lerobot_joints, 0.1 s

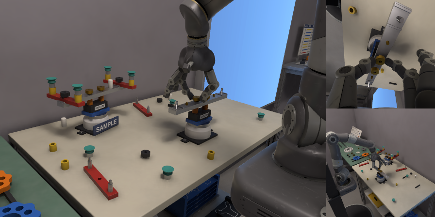R joints 50 -6 45 126 -28 63 -32, 448 -81 163, 7 -23 -97, 96 28 1, 21, tips 0 -24 175, 30 99 175, 0 20 178, -30 94 176. Torso joints 680. Base. Camera -74 634 428, 64 -68 -34, -71 -70 6
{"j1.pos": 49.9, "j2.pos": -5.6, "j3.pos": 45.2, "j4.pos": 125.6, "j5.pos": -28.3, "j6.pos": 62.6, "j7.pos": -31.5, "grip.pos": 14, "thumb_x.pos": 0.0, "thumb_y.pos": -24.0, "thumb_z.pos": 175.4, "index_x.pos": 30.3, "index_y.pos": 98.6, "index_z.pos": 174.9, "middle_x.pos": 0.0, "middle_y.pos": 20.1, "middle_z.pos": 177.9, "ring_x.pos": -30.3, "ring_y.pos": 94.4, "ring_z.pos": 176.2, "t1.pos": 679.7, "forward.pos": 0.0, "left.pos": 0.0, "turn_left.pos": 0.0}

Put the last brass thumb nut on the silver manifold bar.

{"j1.pos": 50.0, "j2.pos": -5.1, "j3.pos": 45.2, "j4.pos": 125.2, "j5.pos": -28.5, "j6.pos": 63.3, "j7.pos": -31.8, "grip.pos": 15, "thumb_x.pos": 0.0, "thumb_y.pos": -26.0, "thumb_z.pos": 175.4, "index_x.pos": 30.3, "index_y.pos": 99.7, "index_z.pos": 174.7, "middle_x.pos": 0.0, "middle_y.pos": 22.1, "middle_z.pos": 177.9, "ring_x.pos": -30.3, "ring_y.pos": 95.1, "ring_z.pos": 176.4, "t1.pos": 679.6, "forward.pos": 0.1, "left.pos": 0.0, "turn_left.pos": 0.0}
